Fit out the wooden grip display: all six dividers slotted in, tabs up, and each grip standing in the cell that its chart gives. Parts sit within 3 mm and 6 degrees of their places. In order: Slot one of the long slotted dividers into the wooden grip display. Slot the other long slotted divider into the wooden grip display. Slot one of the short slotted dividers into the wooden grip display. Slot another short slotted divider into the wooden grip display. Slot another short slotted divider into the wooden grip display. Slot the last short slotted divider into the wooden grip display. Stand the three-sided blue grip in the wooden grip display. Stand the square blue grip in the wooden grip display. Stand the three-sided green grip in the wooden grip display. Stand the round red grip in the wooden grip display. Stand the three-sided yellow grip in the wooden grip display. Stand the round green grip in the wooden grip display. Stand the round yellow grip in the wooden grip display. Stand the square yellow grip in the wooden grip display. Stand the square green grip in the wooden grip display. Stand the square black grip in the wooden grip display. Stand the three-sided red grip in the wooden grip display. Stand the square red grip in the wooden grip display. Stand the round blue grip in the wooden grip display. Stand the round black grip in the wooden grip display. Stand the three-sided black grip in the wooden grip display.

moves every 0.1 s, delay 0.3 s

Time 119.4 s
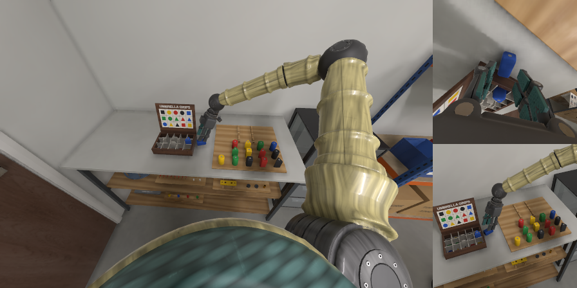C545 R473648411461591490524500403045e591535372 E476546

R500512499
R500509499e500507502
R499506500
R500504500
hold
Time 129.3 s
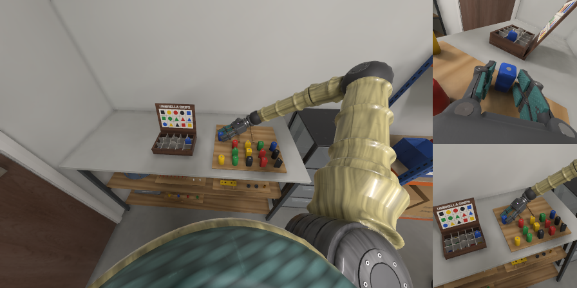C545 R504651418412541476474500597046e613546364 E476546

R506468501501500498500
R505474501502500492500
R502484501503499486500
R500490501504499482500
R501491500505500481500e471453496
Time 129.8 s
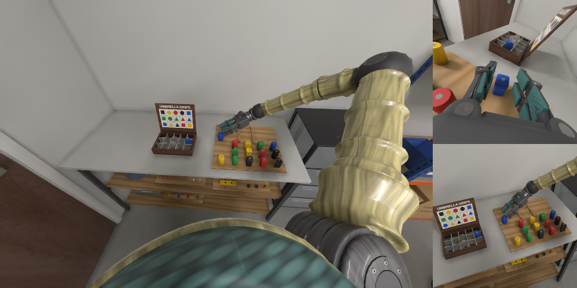C545 R507639419413543477475500597043e615539360 E476546

R501490500505500481500
R500490500505499482500
R496493499505499481500
R493497498505500481500
R492501498505500481500
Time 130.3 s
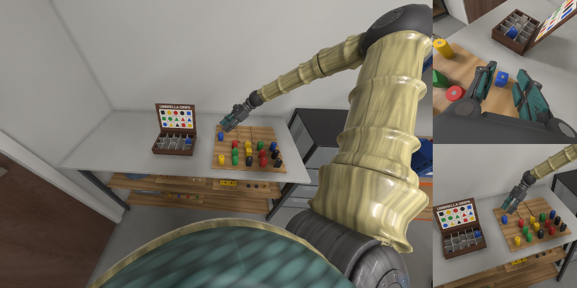C545 R508634420431570482475500597043e603516358 E476546

R492504498505500481500
R492507498505499481500
R493507498505499481500
R493507498505500482500
R493506498505500482500
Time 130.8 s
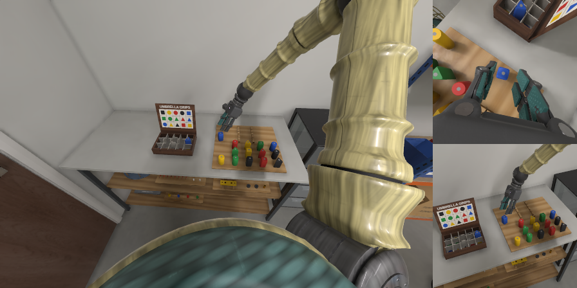C545 R505634419458590489475500597043e574495356 E476546

R494506498505500483500
R495506499504500485500
R496505499503500488500e452500492
R497504499502500492500e466501493
R498503499501500495500e478501495
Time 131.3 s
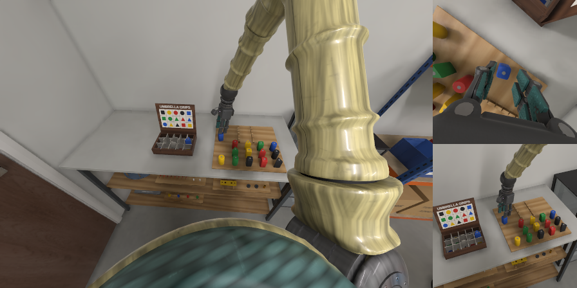C545 R503638418489599497474500597043e535485352 E476546

hold
R499500500
hold
hold
R500504498
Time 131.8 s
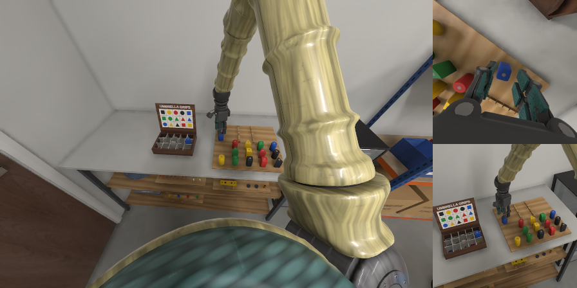C545 R502640418500600500474500597043e519486349 E476546

R501508498501499500500
R502512499
R501514499
R500512500
R499508500
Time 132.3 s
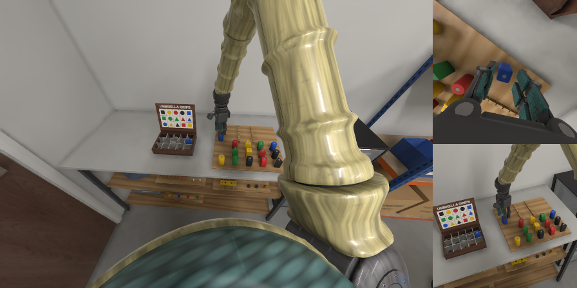C545 R502642417500600500474500596043e518486350 E476546

hold
R500501499
R500500499500500499460
R500500500500500499460
R500500500500500500460
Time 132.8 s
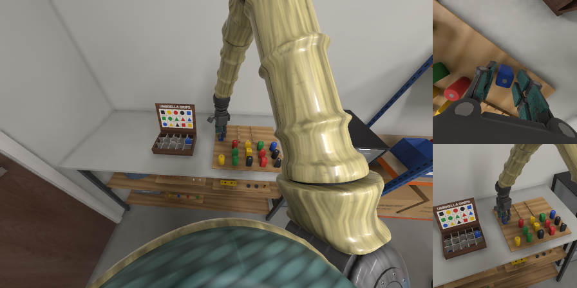C545 R502647417500600500474500596043e518489352 E476546

R500500500500500500470
hold
hold
hold
R500498499
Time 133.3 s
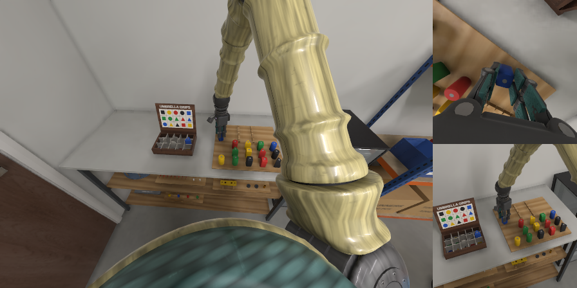C545 R502647417501600500474500596030e517490352 E476546

R500496499
R500493500
R500491500
R500491500
R500494500
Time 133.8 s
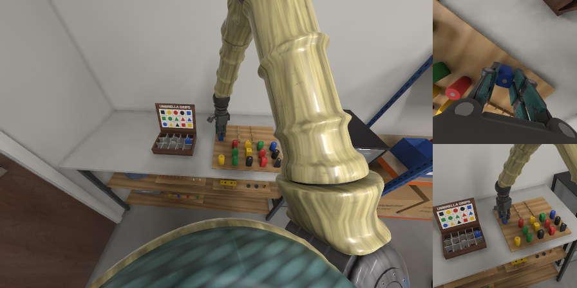C545 R502646417501600500474500596030e517489352 E476546

R499497500
hold
hold
hold
R500497500
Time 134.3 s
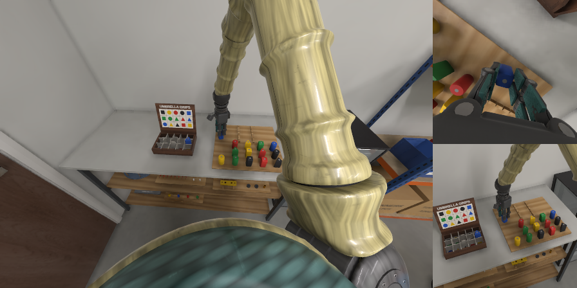C545 R502643417501600500474500596030e517487350 E476546

R500494500
R500488499
R499482499499501500500
R494474499499504500500
R486470498498506500500
R473476496498507500500
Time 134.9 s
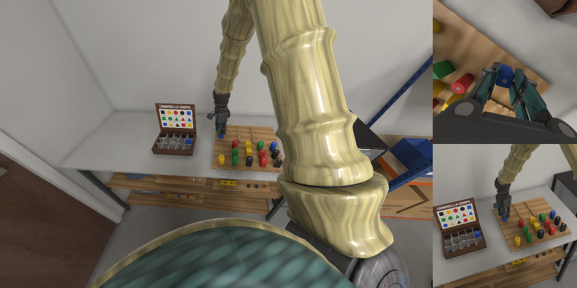C545 R502641417501600500474500596030e517486348 E476546

R460485496498508500500e475499489
R453495497497509500500e470506494
R450499498497509500500e467510497
R449500500497509500500e467512497
R450500501498509500500
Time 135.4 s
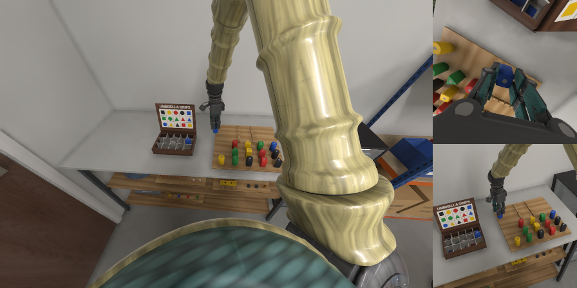C545 R491629416500600497484503599030e510481341 E476546

R454502501498508500500
R459502501498507500500
R469503501498505501500
R478503502499503501500
R487504501500502501500
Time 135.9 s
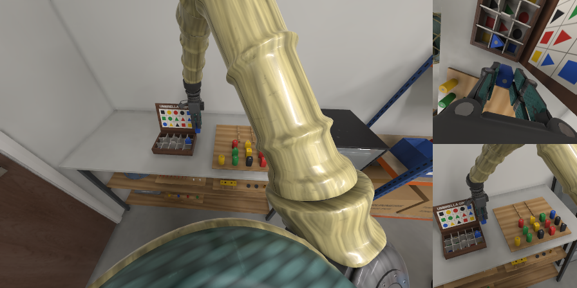C545 R465629416501600492501508600030e492487339 E476546

R494505500
R498504500
R499503500
hold
hold
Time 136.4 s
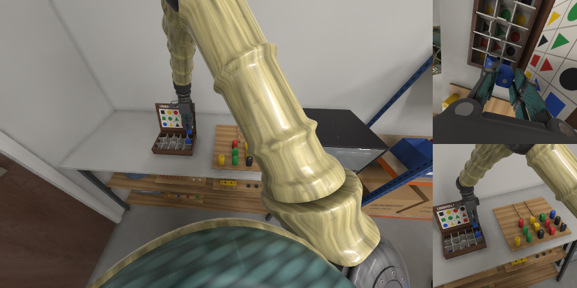C545 R454631417500600490507510599030e486492339 E476546

hold
hold
R501500500
hold
hold
hold
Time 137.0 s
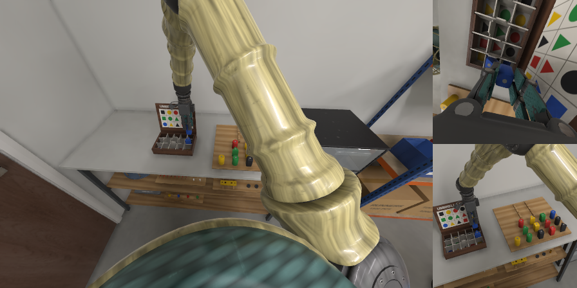C545 R454632417499600491506509599030e486493340 E476546

R501503500
R501508500
R501515500
R500520500
R500522500
R500521500
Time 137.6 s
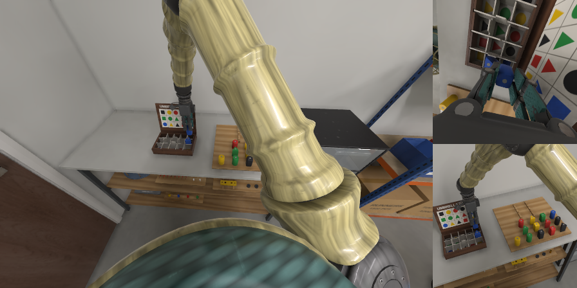C545 R455634417499600491506509599030e486494341 E476546

R500517500
R500512500
R500509499
R500507499
hold
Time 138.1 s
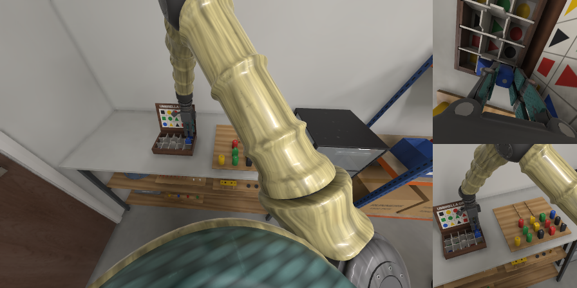C545 R455644417499600490506510599030e484500345 E476546

hold
R500501500500500500510
R500501500500500500503
hold
hold
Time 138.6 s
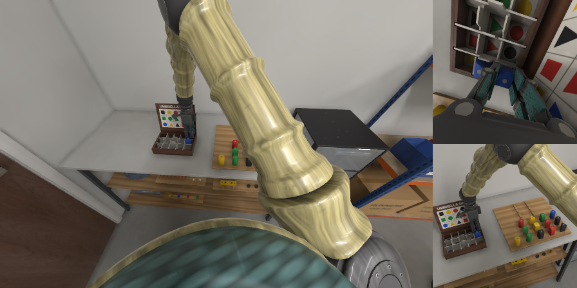C545 R455647417499600491506509599030e483501346 E476546

hold
hold
hold
hold
hold
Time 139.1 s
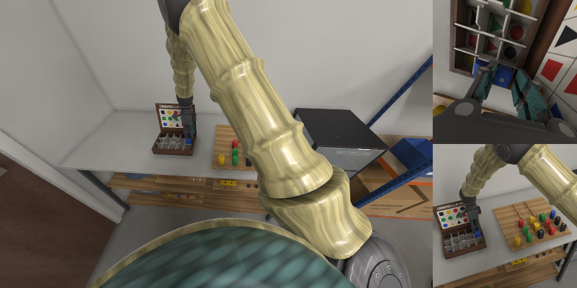C545 R455647417499600491506509599039e483501346 E476546

R500498500
R500495501
R500490501e505494499
R503485500500500500511
R513482495
R523482489501501500500
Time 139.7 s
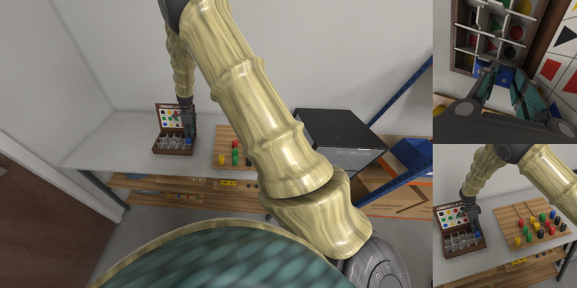C545 R455646417499600491506509599033e483501346 E476546

R533486484
R540491481501500500500
R545496479502500499500
R546498478502500499500
R546499476
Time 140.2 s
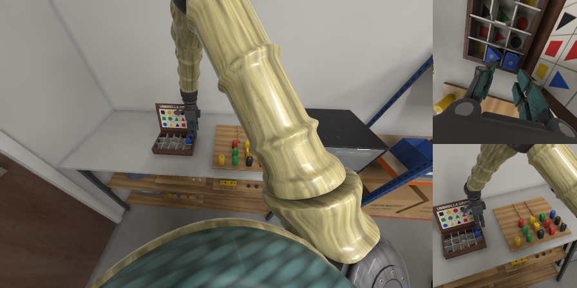C545 R464638413499600492507508599044e490492342 E476546

R546499476501500499500
R547500477502500499500
R546500477e530484494
R545500477502500500500e531486496
R545500477e528487495
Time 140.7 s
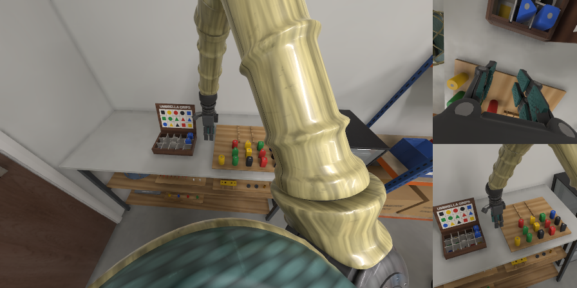C545 R488637401500600495507505600044e503481337 E476546

R541500479501500499500e525489495
R536501482501500499500
R528502486501500499500
R520504490
R511505494
